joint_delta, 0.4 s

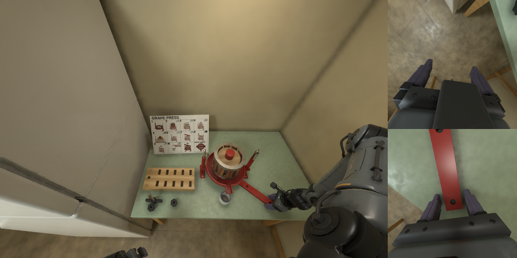R joints 12 94 -110 108 24 -11 -104, 70 -521 757, 27 3 -96, 12 -99 0, 56. L joints -11 -3 -8 118 -16 -108 23, 350 160 852, 0 0 -100, 0 -100 0, 94. Torso joints 557. Base. Head -42 47. Camera 219 -54 1610, 50 -46 -73, -67 -74 0

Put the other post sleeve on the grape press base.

R542594482582465514487500 L500500500498500502500500 T501 B500500500
